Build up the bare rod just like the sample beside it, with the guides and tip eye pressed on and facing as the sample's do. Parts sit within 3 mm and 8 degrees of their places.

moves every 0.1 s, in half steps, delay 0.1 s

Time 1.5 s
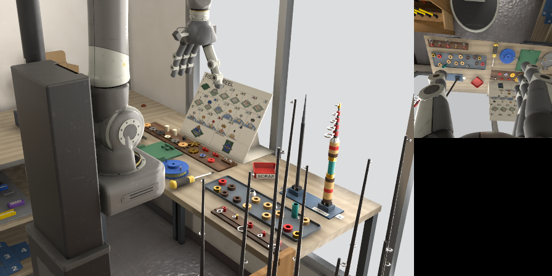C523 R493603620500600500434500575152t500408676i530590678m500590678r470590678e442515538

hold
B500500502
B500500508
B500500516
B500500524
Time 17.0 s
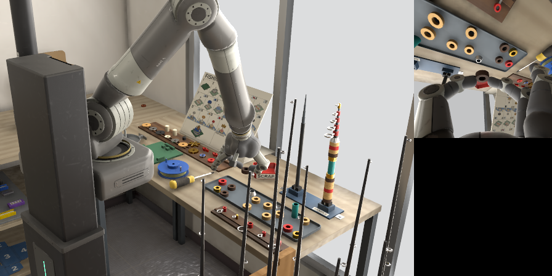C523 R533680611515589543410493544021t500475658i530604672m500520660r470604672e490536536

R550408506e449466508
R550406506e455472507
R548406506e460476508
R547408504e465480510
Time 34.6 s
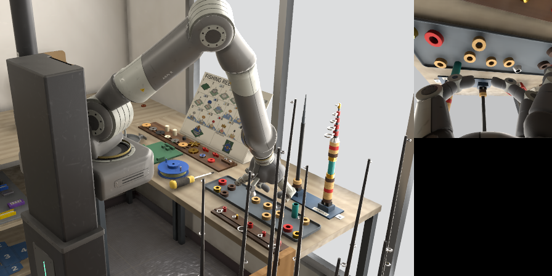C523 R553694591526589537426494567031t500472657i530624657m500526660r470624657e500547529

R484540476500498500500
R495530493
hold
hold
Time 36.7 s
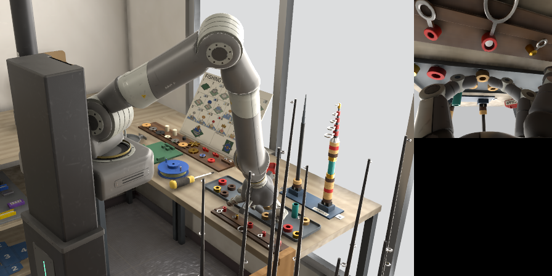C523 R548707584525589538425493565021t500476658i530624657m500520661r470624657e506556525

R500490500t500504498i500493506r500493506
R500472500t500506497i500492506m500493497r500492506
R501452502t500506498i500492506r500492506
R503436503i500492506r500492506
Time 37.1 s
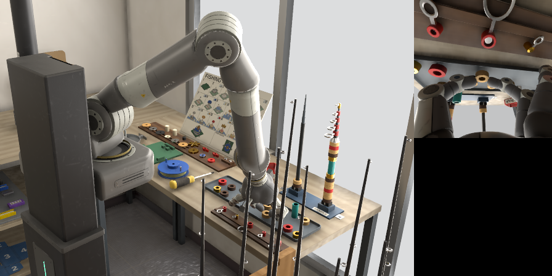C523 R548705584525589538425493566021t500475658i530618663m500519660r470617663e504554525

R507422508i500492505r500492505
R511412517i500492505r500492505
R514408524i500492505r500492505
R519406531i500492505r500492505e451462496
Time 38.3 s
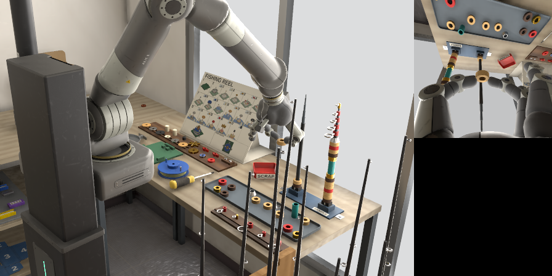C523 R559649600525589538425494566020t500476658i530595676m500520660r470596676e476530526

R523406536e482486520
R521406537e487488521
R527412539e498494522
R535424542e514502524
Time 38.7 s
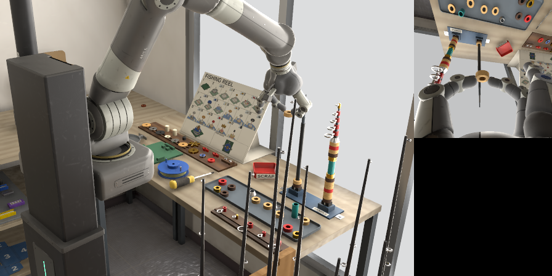C523 R564628607525589538425494566020t500476658i530595677m500520660r470596676e471526530

R545444546
R553466550
R549484547
R541496537
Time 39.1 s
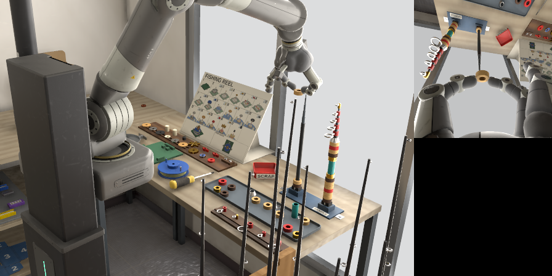C523 R574612618525589538425493565020t500476658i530595677m500520660r470596676e478528536

R526502522
hold
hold
hold
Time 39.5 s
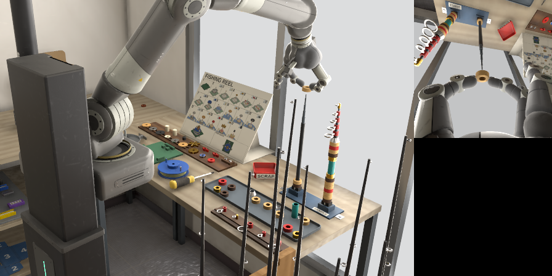C523 R580612624525589538425493565020t500476658i530595677m500520660r470596676e485532539

hold
R500518500
R500538500499500498500
R500550500
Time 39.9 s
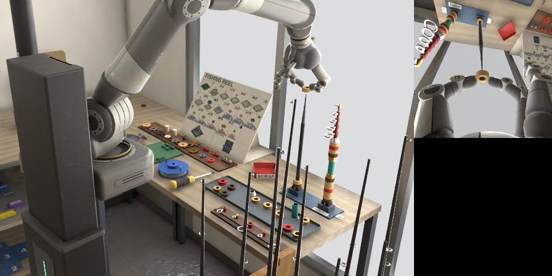C523 R580613623525589538425493565020t500476658i530595677m500520660r470596676e485532539

R500556500
R500564500
R500570500
R500572500
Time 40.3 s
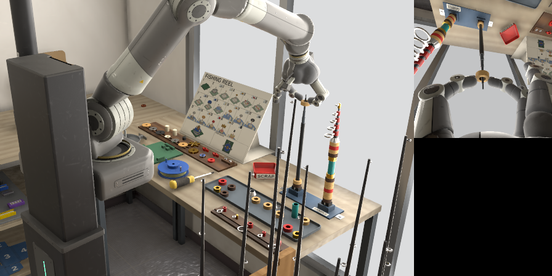C523 R580624623526589538425494565020t500476658i530595677m500520660r470596676e488534539

R499574498
R499578498
R500582500
R500590500
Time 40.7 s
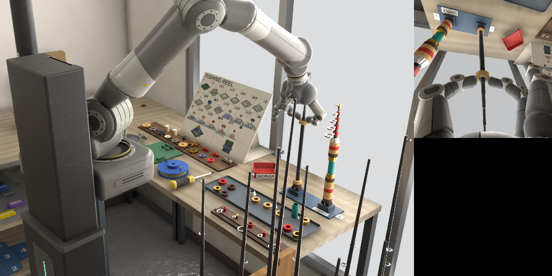C523 R580642623526589538425494565020t500476658i530595677m500520660r470596676e494539539

R498596501
R500598500
R500598500
R500598500
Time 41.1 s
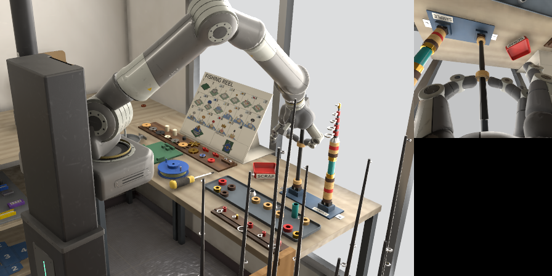C523 R580661623526589538425494565020t500476658i530595677m500520660r470596676e503547541

R499596498
R499586498
R500572500
R500552500
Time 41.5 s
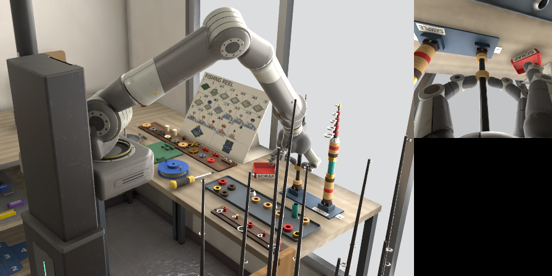C523 R580682623525589538425494565020t500476658i530595677m500520660r470596676e511556545

R500534500
R500516500
hold
hold
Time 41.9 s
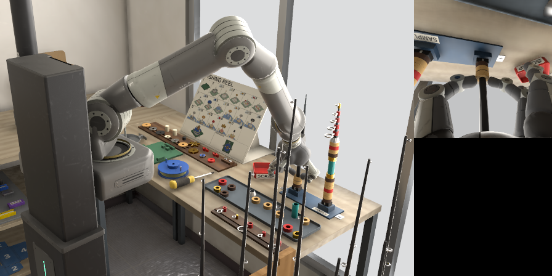C523 R580693623526589538425494565020t500476658i530595677m500520660r470596676e514561548

hold
hold
Rt500504498m500495498
Rt500501499m500498499
Rt500499500m500501500
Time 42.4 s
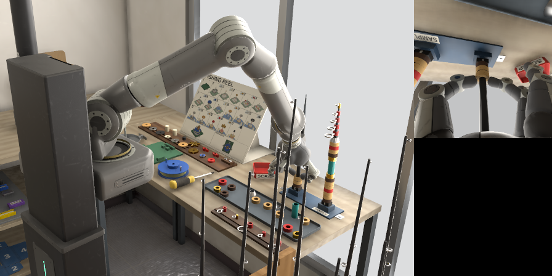C523 R580693623526589538425494565021t500476658i530595677m500520660r470596676e514561548

Rt500497500m500502500
Rt500496500m500504500
Rt500496500i500510495m500506500r500510495
Ri500517491r500517491
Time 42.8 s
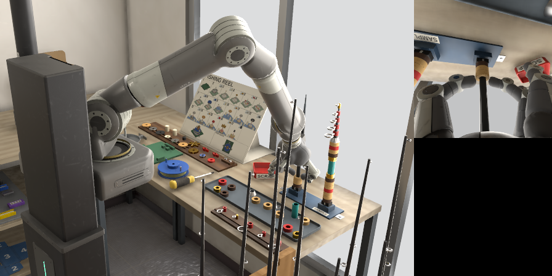C523 R580693623526589538425494565025t500473658i530595677m500522660r470596676e514561548

Ri500521487r500517490
Ri500519487r500516489
Ri500513490r500514490
Ri500509492r500511491
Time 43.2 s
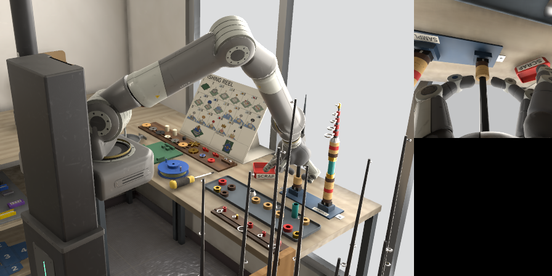C523 R580693623526589538425494565031t500471658i530617663m500526660r470615665e514561548

Ri500505495
R497500497r500503497
R484494483i500502498
R473488466
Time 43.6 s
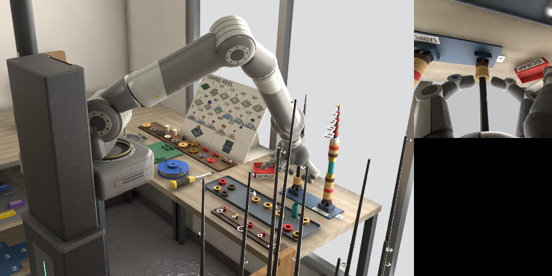C523 R579693623526589538425494565032t500471658i530623657m500526660r470624657e514561548

R461484447500504500500i500501500
R456486436500510500500
R464494433500520500500
R478500436500528500500
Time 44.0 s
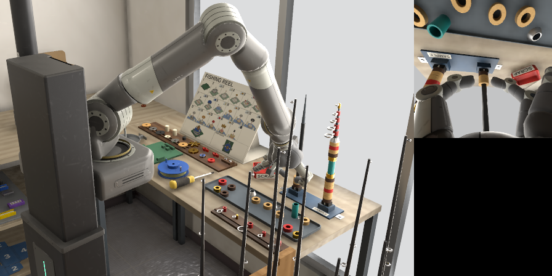C523 R571690611528589536429494570032t500471658i530625656m500526660r470624657e508553543

R487504441498534501500
R490504444498534501500
R491504445498534501500
R492506445498534501500
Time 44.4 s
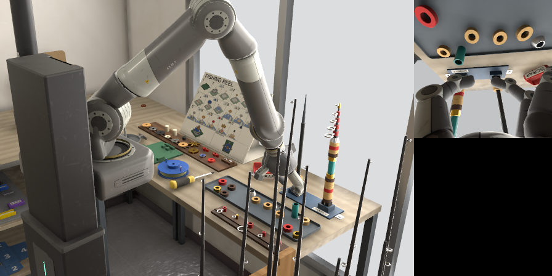C523 R568690599535589529445494584032t500471658i530625657m500526660r470624657e501544550

R493506447497534499500r500501500
R492504445497536499500
R492504445497536499500
R492506445498534501500
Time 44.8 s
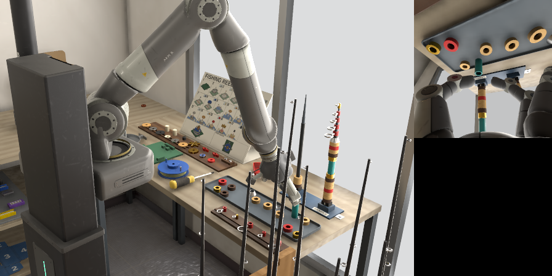C523 R566692585543589517473495596032t500471658i530625657m500526660r470625656e497541560

R492506445498534501500
R491508445497534499500
R490518450497532499500
R493530457498528501500
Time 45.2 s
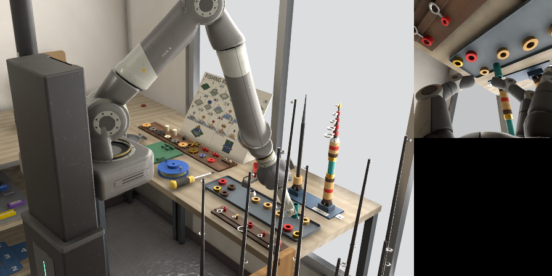C523 R565693574545589506496495600032t500471658i530625657m500526660r470625657e495540568

R497538471498518501500
R499536487500508500500
R498522496
hold
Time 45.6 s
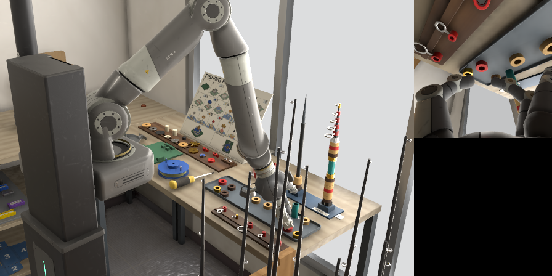C523 R564700567545589500510495599032t500471658i530625657m500526660r470625657e499545572

hold
hold
R500514500
R500526500
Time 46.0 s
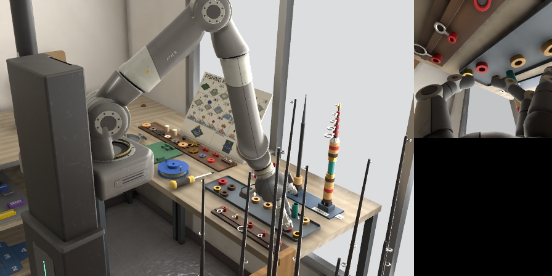C523 R564701567545589500510495599032t500471658i530625657m500526660r470625657e500546572

R500530500
R500524500
R500514500
hold
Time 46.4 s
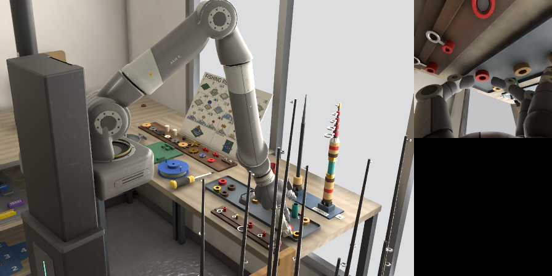C523 R563707567545589500510495599032t500471658i530625657m500526660r470625657e504551573

R500500500
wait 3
Rt500505500m500495500
hold
Rm500495500
Rt500503500m500495500
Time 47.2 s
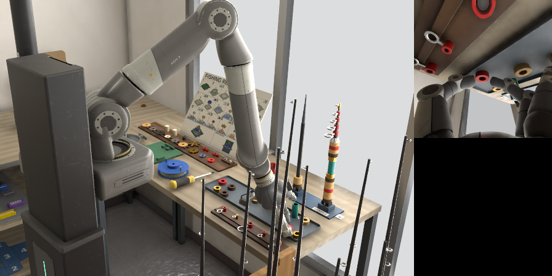C523 R564707567545589500510495599028t500473658i530625657m500524660r470625657e504551574

Rt500503500m500495500
Rt500498500m500499499
Rt500500499i500499501m500496498r500498501
Rt500502498i500495504m500494496r500495505
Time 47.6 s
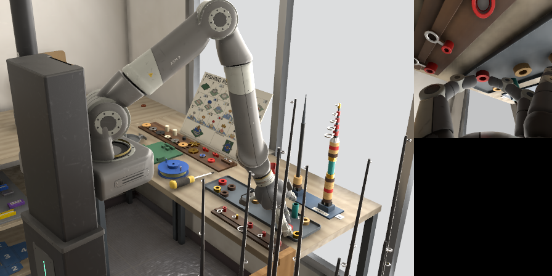C523 R564707567545589500510495599022t500476658i530625657m500521661r470625657e504551574

Rt500504498i500491508m500493497r500493506
Rr500492506
R500490500t500506498i500492506m500492497r500492506
R500474500i500492506r500492506
